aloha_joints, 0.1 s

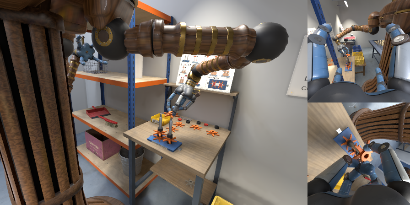R joints 60 91 -104 114 113 -83 -55, 488 -252 209, -42 20 -88, -18 94 30, 0, tips 0 22 146, 38 -5 179, 0 34 179, 27 1 109. L joints 89 30 -38 134 151 -97 106, 300 303 550, -6 -100 5, -74 7 67, 195, tips 0 110 179, 110 0 179, 0 -110 179, -110 0 179. Torso joints 402. Base. Camera -200 -653 495, 74 61 -28, 65 -76 4
[1.560, 0.524, -0.667, 2.336, 2.630, -1.695, 1.849, 1.00, 0.000, 0.110, 0.179, 0.110, 0.000, 0.179, 0.000, -0.110, 0.179, -0.110, 0.000, 0.179, 1.052, 1.594, -1.819, 1.993, 1.969, -1.448, -0.959, 0.00, 0.000, 0.022, 0.146, 0.038, -0.005, 0.179, 0.000, 0.034, 0.179, 0.027, 0.001, 0.109, 0.402, 0.000, 0.000, 0.000]

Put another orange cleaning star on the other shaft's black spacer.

[1.559, 0.526, -0.667, 2.336, 2.630, -1.694, 1.849, 1.00, 0.000, 0.110, 0.179, 0.110, 0.000, 0.179, 0.000, -0.110, 0.179, -0.110, 0.000, 0.179, 1.049, 1.575, -1.843, 1.984, 1.944, -1.432, -0.925, 0.00, 0.000, 0.025, 0.143, 0.032, -0.001, 0.178, 0.005, 0.028, 0.176, 0.026, 0.000, 0.113, 0.402, 0.000, 0.000, 0.000]
